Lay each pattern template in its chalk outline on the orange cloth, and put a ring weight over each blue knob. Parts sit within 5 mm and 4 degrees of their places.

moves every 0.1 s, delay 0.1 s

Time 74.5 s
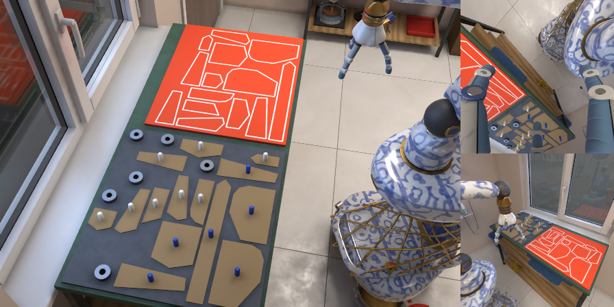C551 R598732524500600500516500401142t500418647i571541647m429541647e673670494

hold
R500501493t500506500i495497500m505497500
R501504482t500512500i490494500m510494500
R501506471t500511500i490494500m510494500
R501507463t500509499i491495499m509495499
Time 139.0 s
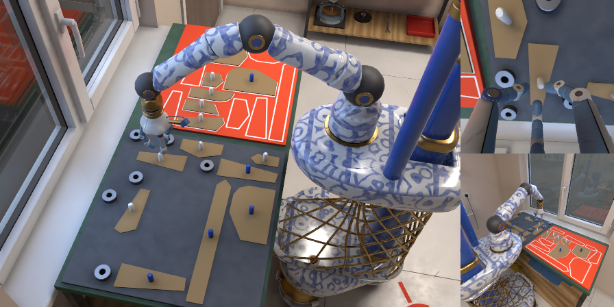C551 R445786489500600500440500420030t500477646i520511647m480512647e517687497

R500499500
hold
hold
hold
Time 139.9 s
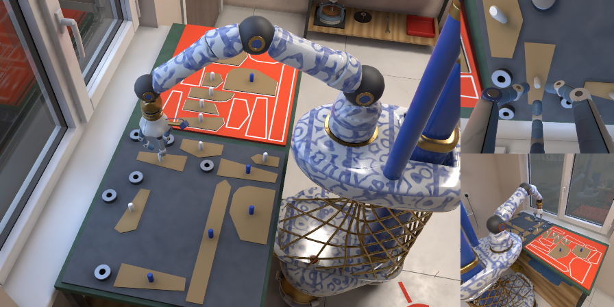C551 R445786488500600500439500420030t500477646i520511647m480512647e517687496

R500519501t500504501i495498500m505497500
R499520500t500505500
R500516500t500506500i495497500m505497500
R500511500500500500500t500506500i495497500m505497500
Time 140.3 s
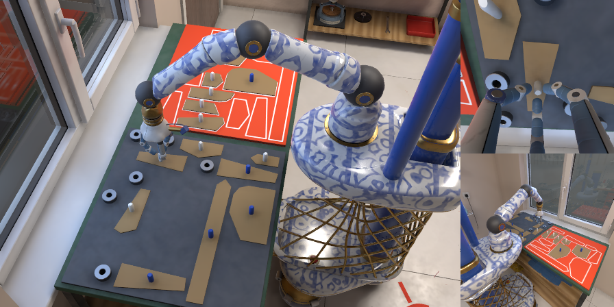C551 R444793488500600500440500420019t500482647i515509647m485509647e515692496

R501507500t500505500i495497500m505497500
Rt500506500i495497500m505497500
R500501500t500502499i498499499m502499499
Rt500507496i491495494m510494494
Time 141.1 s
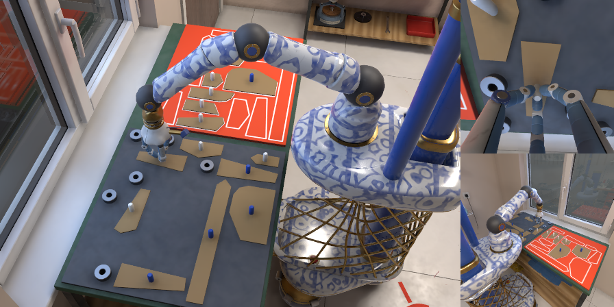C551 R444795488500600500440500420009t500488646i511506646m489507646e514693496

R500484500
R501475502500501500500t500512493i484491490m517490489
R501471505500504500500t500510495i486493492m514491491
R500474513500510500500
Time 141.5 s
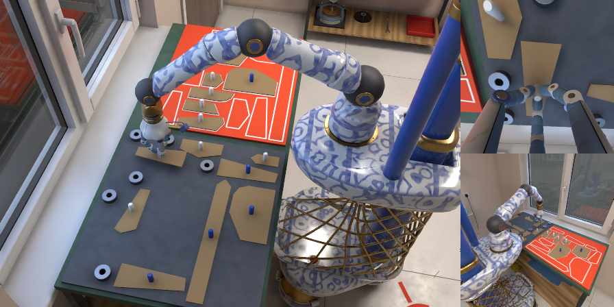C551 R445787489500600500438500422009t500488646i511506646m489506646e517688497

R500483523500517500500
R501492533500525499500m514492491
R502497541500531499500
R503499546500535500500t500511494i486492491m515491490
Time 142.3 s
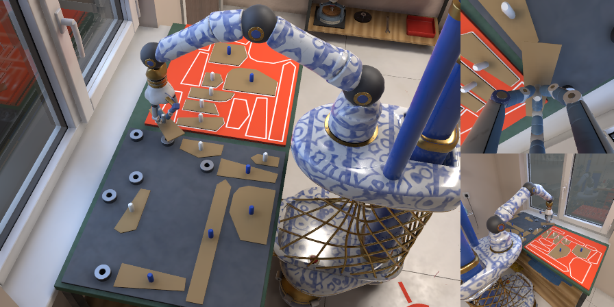C551 R447782522500600500400500497009t500488646i511506646m489506646e519686507

R503499548500535500500
R502500544500533500500
R502499541500531500500
R502500533500525500500
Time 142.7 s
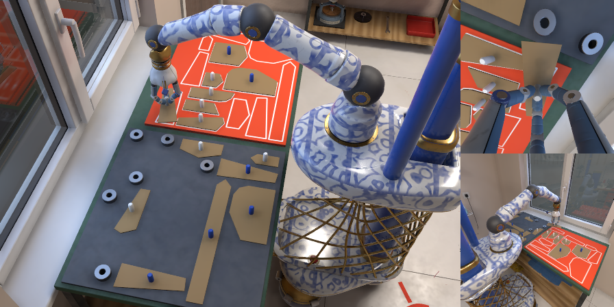C551 R448782541500600500411500545009t500488646i511506646m489506646e518691514

R501499523501517500500
R501500513501511500500
hold
R500499501
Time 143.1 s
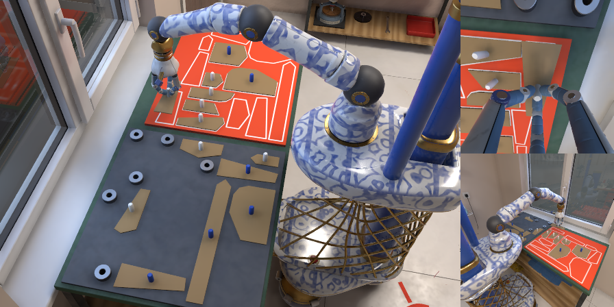C551 R448782547500600500421500561009t500488646i511506646m489506646e518693517

hold
hold
hold
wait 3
R501511499500499501500
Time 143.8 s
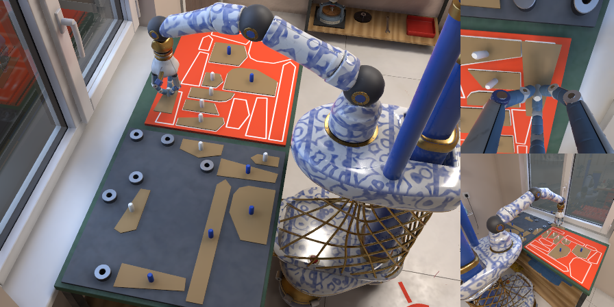C551 R448782547500600500420500561009t500488646i511506646m489506646e518693517

R502522498
R502527499
R500525500
R500518500
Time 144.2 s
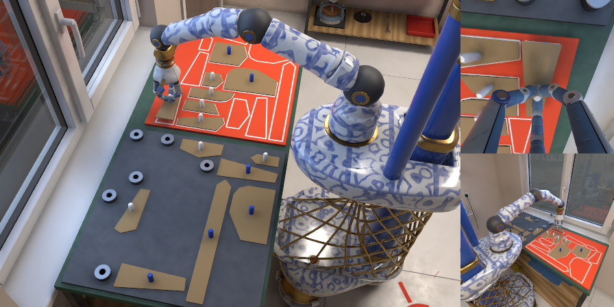C551 R448792547499600500420499560009t500488646i511506646m489506646e517697517

R500511500
hold
R500501500
hold
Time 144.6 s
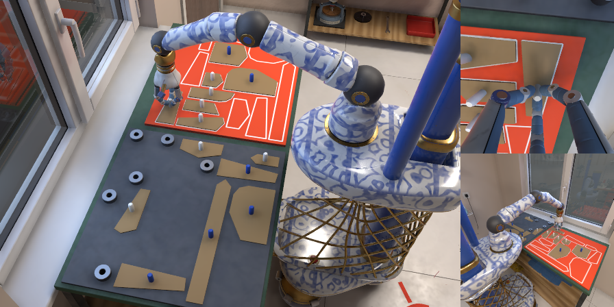C551 R448795547499600500420499560009t500488646i511506646m489506646e516699517

hold
Rt500508496i490495495m511494494
R500501500t500499500i499500500m501500500
Ri501500500m499500500
Rt500499500i501501500m499501500
Rt500498500i502501500m499501500
R500499500t500497500m498501500
R500492500t500492500i507504500m493504500
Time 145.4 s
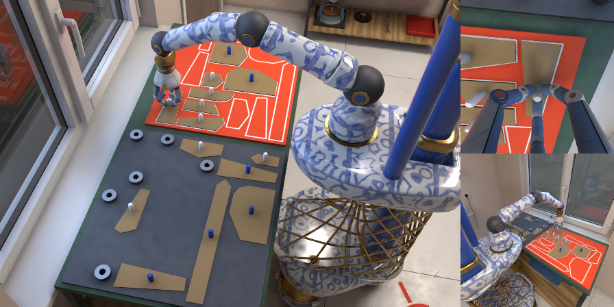C551 R448795547499600500420499560015t500484646i514508647m487508647e516699517

R500486499
R499482495t500495500
R498482489500500501500
R496486476500501501500
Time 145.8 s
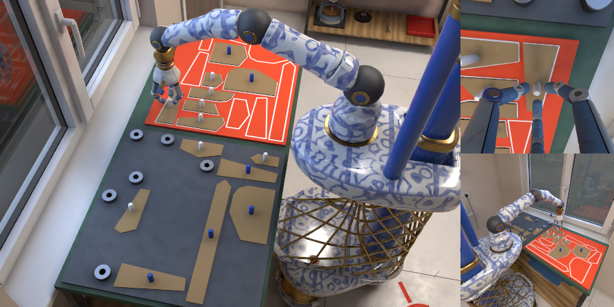C551 R448788545498600500420498560029t500478646i520512647m480512647e517694516

R494492463500502501500
R490496450500503502500
R489499442500504502500
R488499436500504503500
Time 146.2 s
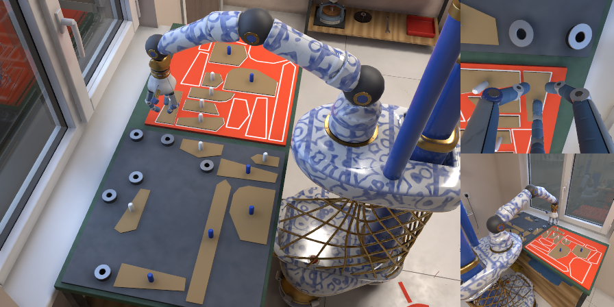C551 R444786525496600501423496563030t500477646i520512647m480512647e517689505

R488500435499504503500
R489500437499504503500
R489500437499504503500
R488500436500504503500
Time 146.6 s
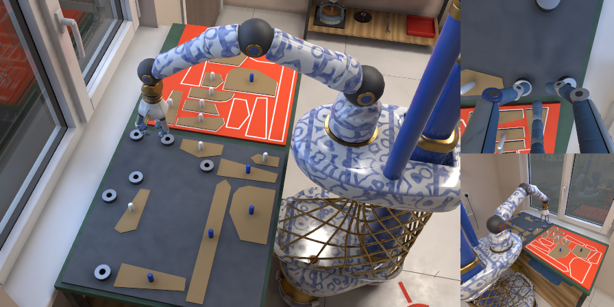C551 R439786498491600500427493568030t500477646i520512647m480512647e516688490

R488500437500504502500
R488500437500504503500
R488500436499504503500
R488499436499504503500
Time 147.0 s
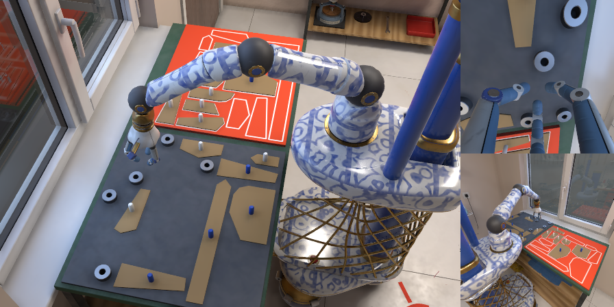C551 R434786471488599501431491572030t500477646i520512647m480512647e516693476

R488500438500504503500
R489500443500503503500
R491500449500503503500
R493500462
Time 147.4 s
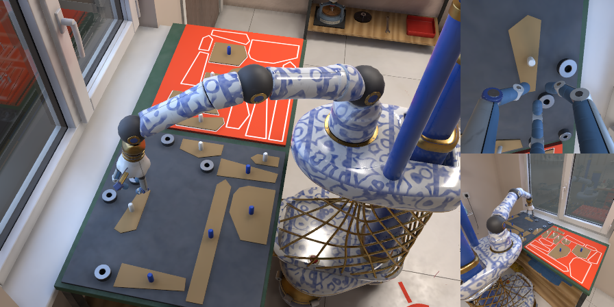C551 R429786446484599502436488576030t500477646i520512647m480512647e515704464

R496500476499501501500
R498500489499501501500
R499500496
hold
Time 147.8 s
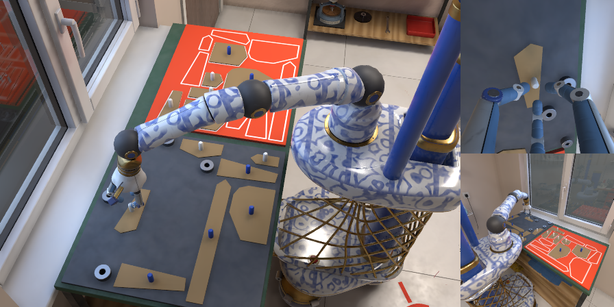C551 R428786440483599502437488577030t500477646i520512647m480512647e515709461

hold
hold
hold
R500509501t500504500i496497500m505497500
R500518501
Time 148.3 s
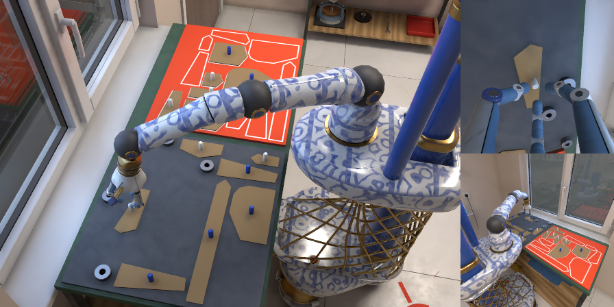C551 R428787440483598502437488577028t500478646i519511647m481511647e515709461

R500520500t500504500i496497500m505497500
R500515500t500504500i495498500m505497500
R501511500t500504500i495498500m505497500
R500507500t500504500i495498500m505497499
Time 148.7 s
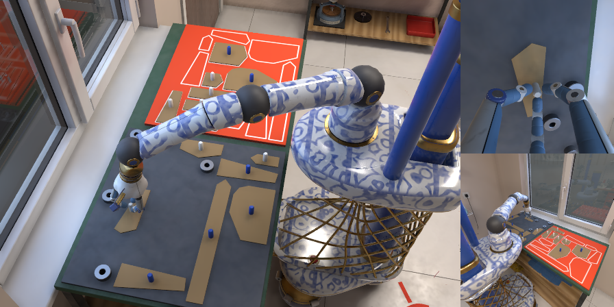C551 R428794440483599502437488577015t500484646i514508647m487508647e514713461

R500503500t500504500i495497500m505497499
Rt500501500i499499499m501499499
Rt500505497i492495495m508495495
Rt500511494i485491490m515491490
R500498500m515491491
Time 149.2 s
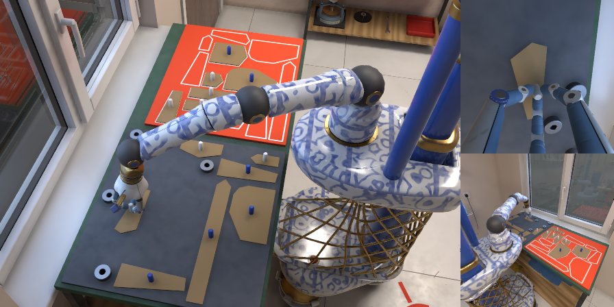C551 R428795440483599502437488577011t500486646i512507646m489506646e514714461

R500489500m514492492
R500479501i487492492
R502472505500498500500
R505472511500496500500
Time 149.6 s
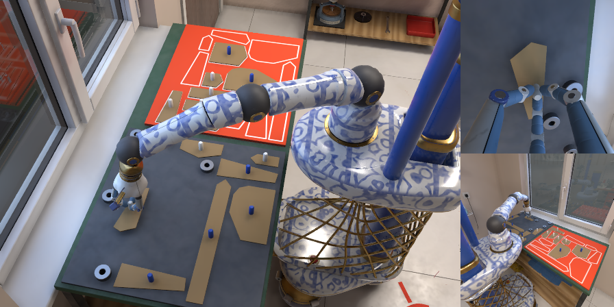C551 R428790440483598501437488576010t500486646i511506646m490506646e515708461

R510478524500493500500
R515487537500489499500
R521494550500485499500t500511495i486492492m514491492
R525498559500482499500t500513493i484491490m516490490
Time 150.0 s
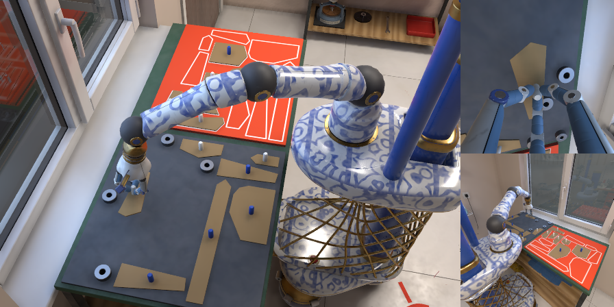C551 R433782452483599499427488568010t500486646i511506646m490506646e518690469

R527499563500481499500t500514493i482490489m517489489
R528499564500481499500t500515492i481489488m518489488
R528499564500481499500
R527499563501481498500e511482540
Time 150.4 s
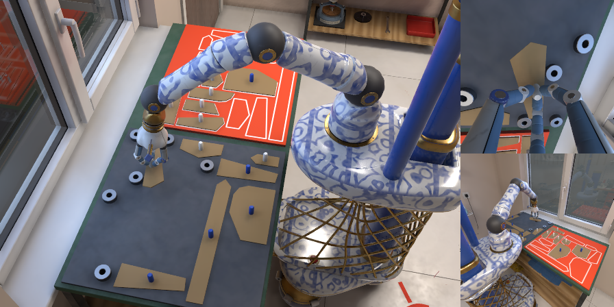C551 R444782478484599495412488545009t500486646i511506646m490506646e523676487

R526500563501480498500e511487540
R526500562500480499500e512490542
R526500562500481499500
R527499563500481499500
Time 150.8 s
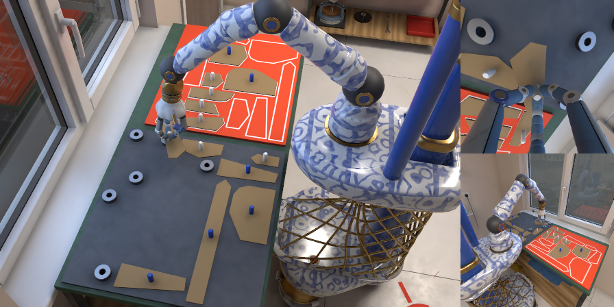C551 R455782504487599491402489518009t500486646i511506646m490506646e529671505

R527500563501480499500
R526500562501480499500
R526500562500480499500
R526500563500481500500
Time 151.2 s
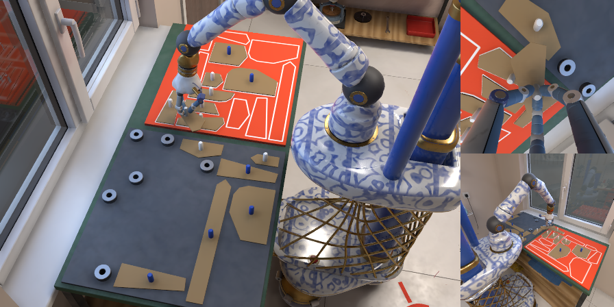C551 R467782531491599489401490489009t500486646i511506646m490506646e535671522

R526500562501481500500
R526500561501481500500
R526500562501480500500
R526500561501481500500
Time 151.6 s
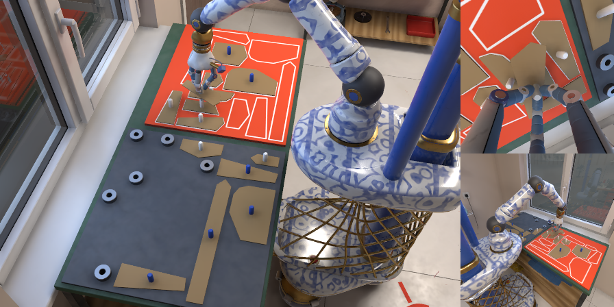C551 R478782558494599487408490462009t500486646i511506646m490506646e542675537

R523500556501482500500
R521500550501484500500
R516500537501489500500
R510500524501493500500
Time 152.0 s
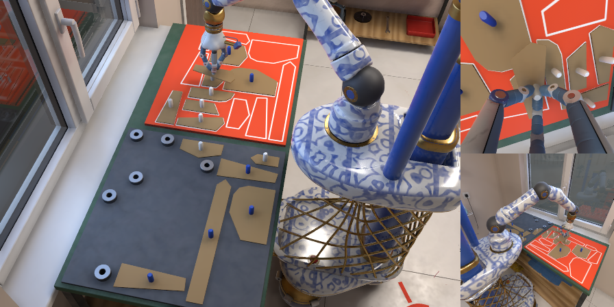C551 R488782581498599487420491440009t500486646i511506646m490506646e547681547

R504500512501496500500t500513493i485491491m515490491
Rt500511494i488493493m512491493
hold
hold
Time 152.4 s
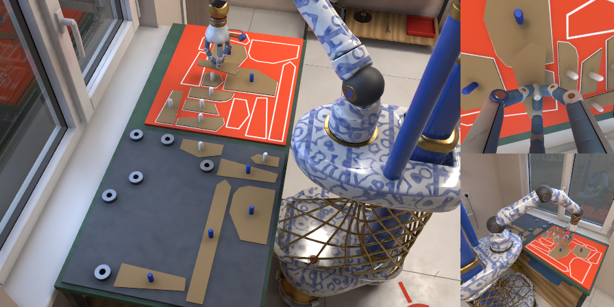C551 R490782585499599488423491436009t500486646i511506646m490506646e547683548

B500498500
B500492500
B500483500
R501500501 B500473500
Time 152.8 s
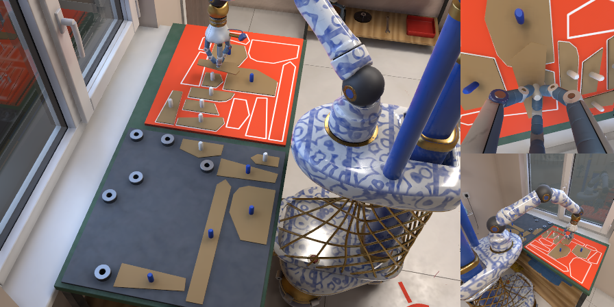C551 R490782587499599488423491436009t500486646i511506646m490506646e548682551

B500464500
B501458500
B501453500
B500449500
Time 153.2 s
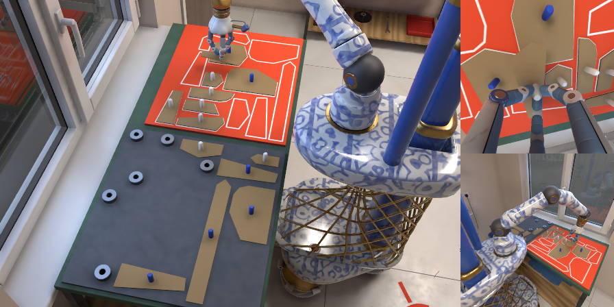C551 R493782602498599488423491437009t500486646i511506646m490506646e551682568

B500447500
B500446500
B501448500
B501451500
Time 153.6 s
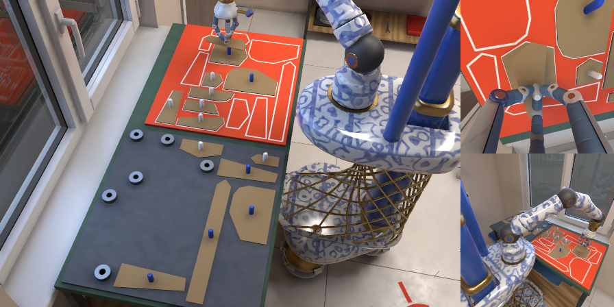C551 R498782625499599488423491437009t500486646i511506646m490506646e555682590

B501454500
B500461500
B500468500
B500477500
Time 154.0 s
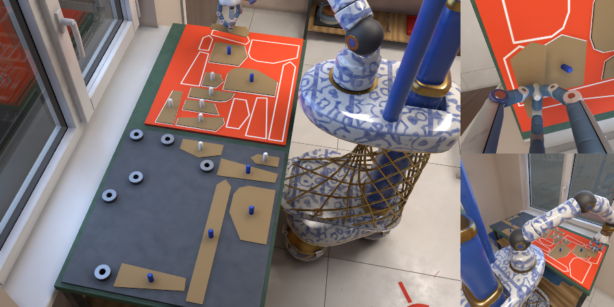C551 R501782643499599488423491437009t500486646i511506646m490506646e558682607

B500486500
hold
hold
hold
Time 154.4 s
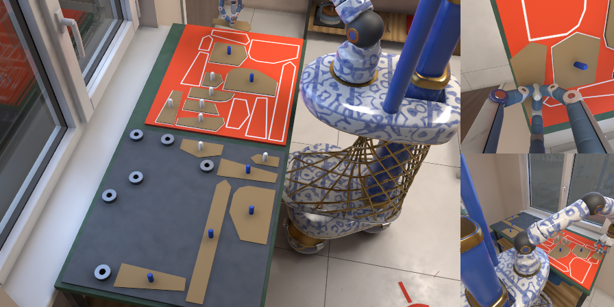C551 R502782647498599488423491437009t500486646i511506646m490506646e559682611

hold
R498511498500501500500
R496522495
R497527496500501500500
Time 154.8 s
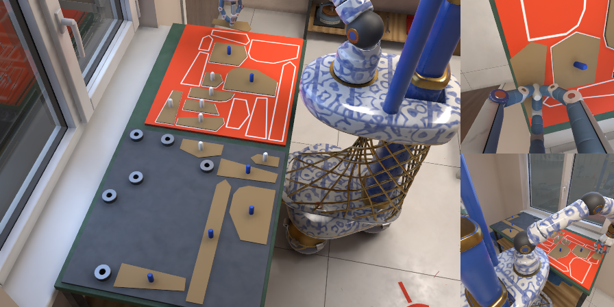C551 R502783647498599488423491437009t500486646i511506646m490506646e559683611

R499524498
R500518499
R500511500
R500505500
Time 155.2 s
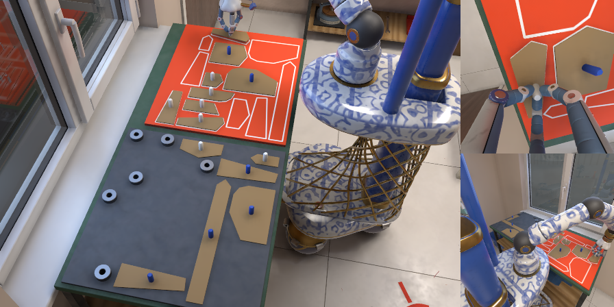C551 R501794646498599488422491438009t500486646i511506646m490506646e556689613

R501501500
Rt500512494i487492493m513491492
Rt500514493i485491491m515490490
Rt500511494i488492493m512492492
R500501500t500504498i496497498m504497498
R500502500t500499500i501500500m499500500
Rt500498500i501501500m499500500
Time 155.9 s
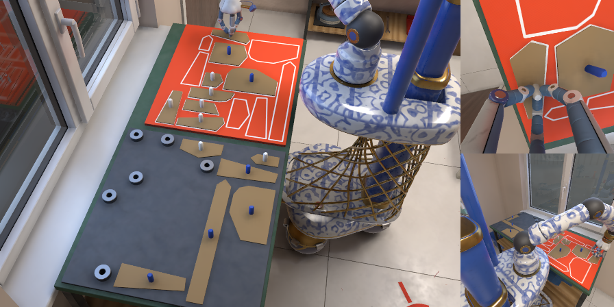C551 R501795646498599488422491438010t500486646i512507646m489506646e556689613

Rt500498500i501501500m498501500
R500500500t500498500i502501500m498501500
R500498500t500495500i505503500m494504500
R500492500t500493501i506503500m493504500
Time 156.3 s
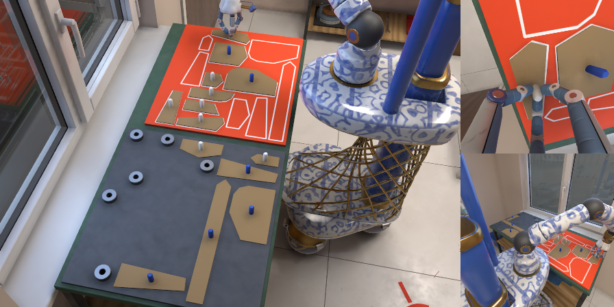C551 R501795646498599488422491438016t500483646i514508647m487507646e556689613

R500485499t500495501i505503500
R500481495500502500500
R501481488500505500500i502501500
R502486475501510500500
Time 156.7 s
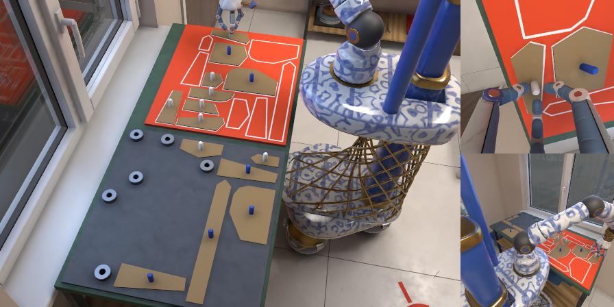C551 R501789644498599488421491439028t500477647i519511646m481511646e557683610

R504491461501514500500
R505495447501519499500
R506498437501523499500
R506499433501525499500
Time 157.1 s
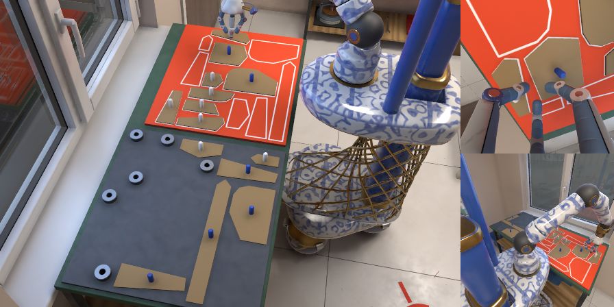C551 R502786626495599491409492459029t500477647i520512647m480511647e558670598

R506499433501525499500
R506499433500526498500
R506500433500525498500
R506500433500525498500
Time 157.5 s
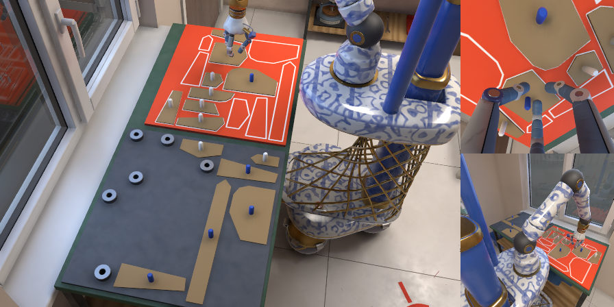C551 R504786601493600494401493490029t500477647i520512647m480511647e557662584

R506499433501525498500
R506499434501525498500
R505500433500525498500
R505500433500525499500
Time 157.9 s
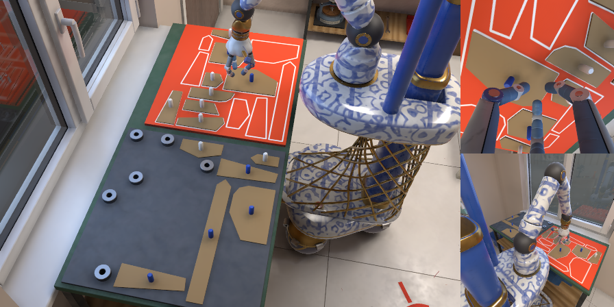C551 R507786569494600498405495531029t500477647i520512647m480511647e555657558

R505499433500525499500
R506499433500525498500
R505500432500526498500
R505500432500526499500
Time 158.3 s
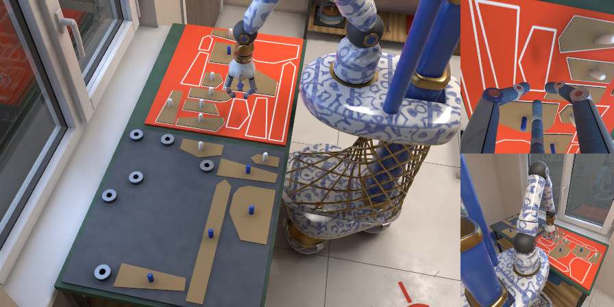C551 R509786541495600500423496564029t500477647i520512647m480511647e558657538

R506500432500525499500
R506500432499525499500
R505501433499525499500
R505501432499525499500
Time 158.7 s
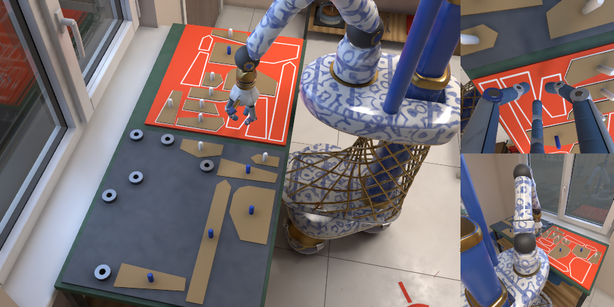C551 R511786516497600502447497585029t500477647i520512647m480511647e561659524

R505500434499525499500
R505500439499523499500
R505500446499520500500
R503501461499515500500
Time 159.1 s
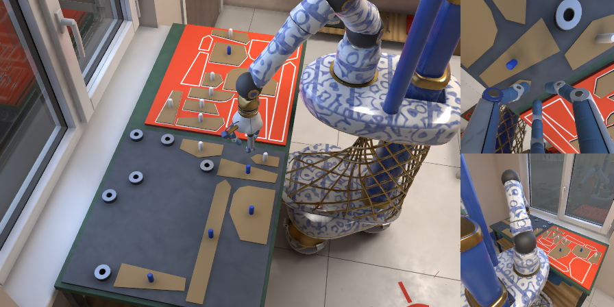C551 R514786485500600502484498599029t500477647i520512647m480511647e568667504

R502500475499510500500
R501500487499505500500
hold
R500500500499500500500
